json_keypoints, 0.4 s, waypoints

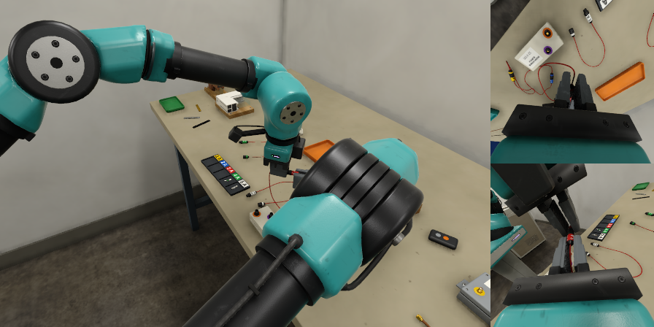R 707 -174 131, -21 98 1, 97 22 -9, 9. L 696 -128 153, 16 11 -98, 96 21 18, 11. Camera 165 -393 600, 67 45 -59, 54 -84 -4
{"right": {"points": [732.3, -291.1, 129.6, 692.4, -177.0, 132.3, 720.6, -170.8, 129.7]}, "left": {"points": [676.9, -141.1, 271.1, 710.7, -124.6, 156.1, 681.2, -131.2, 150.6]}}

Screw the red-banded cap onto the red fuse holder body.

{"right": {"points": [722.4, -292.8, 134.8, 691.9, -176.8, 145.1, 703.1, -174.1, 128.7]}, "left": {"points": [676.9, -141.3, 271.2, 705.8, -126.0, 155.3, 686.6, -130.3, 151.7]}}
